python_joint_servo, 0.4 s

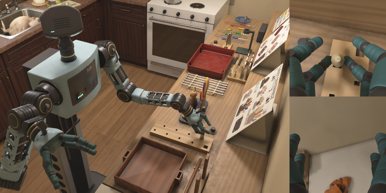R joints 11 52 46 137 -128 89 -64, 436 -451 550, 95 -19 -24, -23 -97 -13, 112, tips 19 -66 131, 19 66 131, -19 66 131, -19 -66 131. L joints 15 8 -1 88 -2 -59 104, 626 301 101, 69 14 -71, 19 -98 0, 44, tips 19 30 131, 19 -30 131, -19 -16 133, -19 16 133. Torso joints 832. Base. Camera 832 -795 1168, -36 70 -62, 89 45 -1
right.servo_j([0.197, 0.900, 0.809, 2.391, -2.236, 1.561, -1.116])
right.gripper.move(0.112)
right.move_thumb(0.019, -0.066, 0.131)
right.move_index(0.019, 0.066, 0.131)
right.move_middle(-0.019, 0.066, 0.131)
right.move_ring(-0.019, -0.066, 0.131)
left.servo_j([0.268, 0.131, -0.018, 1.533, -0.039, -1.030, 1.808])
left.gripper.move(0.044)
left.move_thumb(0.019, 0.030, 0.131)
left.move_index(0.019, -0.030, 0.131)
left.move_middle(-0.019, -0.016, 0.133)
left.move_ring(-0.019, 0.016, 0.133)
torso.move(0.832)
base.move(0.000, 0.000, 0.000)

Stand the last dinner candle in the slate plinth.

left.servo_j([0.273, 0.132, -0.017, 1.541, -0.037, -1.043, 1.806])
left.move_middle(-0.019, -0.007, 0.130)
left.move_ring(-0.019, 0.006, 0.129)
